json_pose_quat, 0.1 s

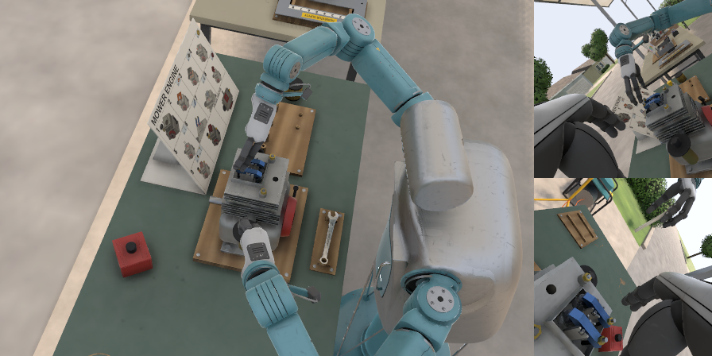R 537 -100 1065, 30 0 -96, 8 100 3, 96, tips 15 -12 123, 21 102 125, 4 106 125. L 479 211 1127, 13 -32 -94, -35 87 -34, 82, tips 15 2 125, 21 -96 126, 4 -96 125. Base. Camera 459 779 2169, 1 -59 -81, -99 -14 9
{"right": {"position": [0.537, -0.100, 1.065], "rotation": [0.149, 0.042, 0.988, 0.008], "gripper": 0.096, "thumb": [0.015, -0.012, 0.123], "index": [0.021, 0.102, 0.125], "middle": [0.004, 0.106, 0.125]}, "left": {"position": [0.479, 0.211, 1.127], "rotation": [0.033, -0.187, 0.967, -0.171], "gripper": 0.082, "thumb": [0.015, 0.002, 0.125], "index": [0.021, -0.096, 0.126], "middle": [0.004, -0.096, 0.125]}, "base": [0.000, 0.000, 0.000]}

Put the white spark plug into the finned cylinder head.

{"right": {"position": [0.537, -0.101, 1.065], "rotation": [0.149, 0.046, 0.988, 0.007], "thumb": [0.015, -0.009, 0.124], "index": [0.021, 0.104, 0.125], "middle": [0.004, 0.105, 0.125]}}
